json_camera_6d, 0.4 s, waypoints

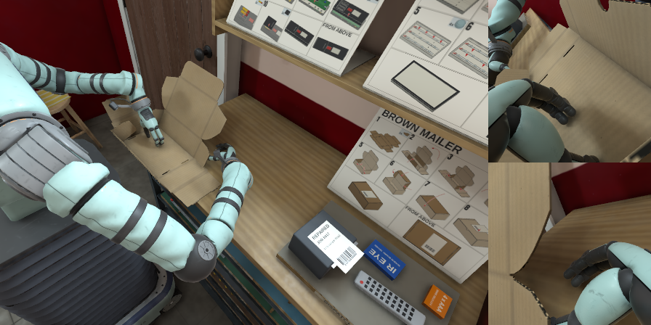R -106 -37 929, -79 -10 60, 55 -54 64, 50, tips 13 8 104, 17 70 105, 3 70 106. L -330 -84 975, -6 70 71, -73 -52 45, 49, tips 13 -8 104, 18 -70 105, 4 -70 105. Base. Camera 1536, 7 -69 -72
{"right": {"position": [-0.106, -0.037, 0.929], "rotation": [-0.255, -0.838, -0.482, 0.554, -0.535, 0.638], "gripper": 0.050, "thumb": [0.013, 0.008, 0.104], "index": [0.017, 0.070, 0.105], "middle": [0.003, 0.070, 0.106]}, "left": {"position": [-0.330, -0.084, 0.975], "rotation": [-0.685, 0.494, -0.535, -0.726, -0.519, 0.451], "gripper": 0.049, "thumb": [0.013, -0.008, 0.104], "index": [0.018, -0.070, 0.105], "middle": [0.004, -0.070, 0.105]}, "base": [0.000, 0.000, 0.000]}

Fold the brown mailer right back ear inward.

{"right": {"position": [-0.144, -0.037, 0.915], "rotation": [-0.097, -0.931, -0.352, 0.508, -0.351, 0.787], "gripper": 0.050, "thumb": [0.013, 0.008, 0.104], "index": [0.017, 0.070, 0.105], "middle": [0.003, 0.071, 0.106]}, "left": {"position": [-0.331, -0.078, 0.981], "rotation": [-0.686, 0.491, -0.537, -0.727, -0.505, 0.465], "gripper": 0.046, "thumb": [0.013, -0.011, 0.105], "index": [0.018, -0.070, 0.105], "middle": [0.003, -0.070, 0.105]}, "base": [0.000, 0.000, 0.000]}
